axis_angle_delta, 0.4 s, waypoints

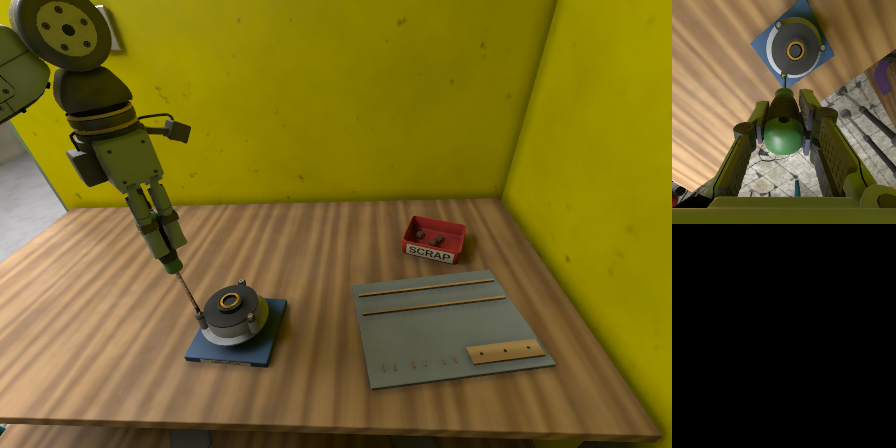R 608 199 252, 0 0 -100, -40 -92 0, 31. Base. Camera 359 -165 511, 75 30 -58, 33 -94 -6

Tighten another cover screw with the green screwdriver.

position: -0.1 -0.2 0.0; rotation: 0.00 0.00 1.00 53.6; gripper: 2.2
base: 0.0 0.0 0.0
